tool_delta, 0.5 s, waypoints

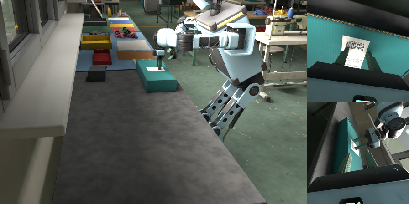R 124 577 2186, -33 10 -94, -19 -98 -4, 40. L 47 613 2026, -3 100 -1, 17 0 -99, 52. Base. Camera 710, 1 40 92, 100 -2 0

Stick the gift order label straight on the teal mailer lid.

R500500500 L500500508500500500500 B500500500
